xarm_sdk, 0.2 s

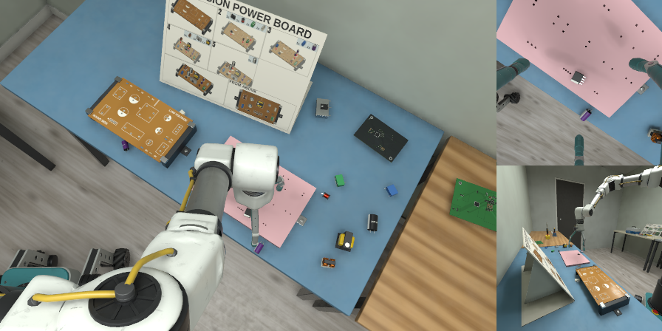R 243 -722 86, 0 0 -100, -43 -90 0, 157, tips 0 -84 200, 74 43 200, -74 43 200. Base. Camera 24 -688 983, 34 -3 -94, -1 -100 3
arm.set_servo_cartesian([242.8, -721.9, 86.2, 180.0, -0.1, -25.8])
arm.set_gripper_position(765)
arm.move_thumb(0.0, -84.5, 199.6)
arm.move_index(73.6, 42.6, 199.7)
arm.move_middle(-74.4, 42.9, 199.7)
base.move(0.0, 0.0, 0.0)

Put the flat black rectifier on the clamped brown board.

arm.set_servo_cartesian([242.8, -721.9, 86.0, 180.0, -0.1, -25.8])
arm.set_gripper_position(671)
arm.move_thumb(0.0, -72.5, 199.6)
arm.move_index(63.9, 36.7, 199.7)
arm.move_middle(-64.5, 36.9, 199.8)
base.move(0.1, 0.2, 0.0)
